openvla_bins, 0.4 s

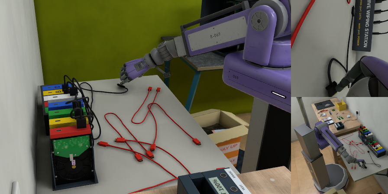R -87 -69 1472, -50 37 78, -73 31 -61, 7, tips 15 30 122, 15 66 123, 6 36 87, -8 31 79, -18 33 71. Base. Camera 604, 2 -90 -43

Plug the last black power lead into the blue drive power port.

120 138 123 128 128 128 18 128 128 128 128 128 128 128 128 128 128 128 128 128 128 128 128 128 128
